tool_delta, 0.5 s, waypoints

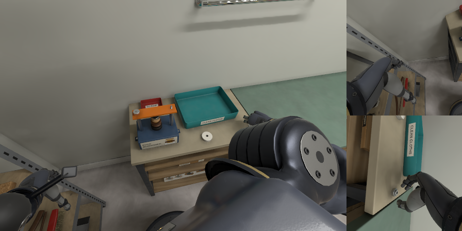R 438 647 490, 36 74 57, -85 1 53, 38, tips 15 20 124, 24 73 125, 6 73 125, -10 40 66, -21 39 60. L -340 484 113, 0 100 0, 68 0 -73, 96, tips 15 12 123, 21 -106 124, 4 -106 125, -13 -107 122, -28 -104 102. Base. Head -43 50. Camera 685, 0 77 64, 100 0 0

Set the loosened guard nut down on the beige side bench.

R499500500500494501501t500499501i500501501m500500500r500500499l500500500 L500500501 B500500500
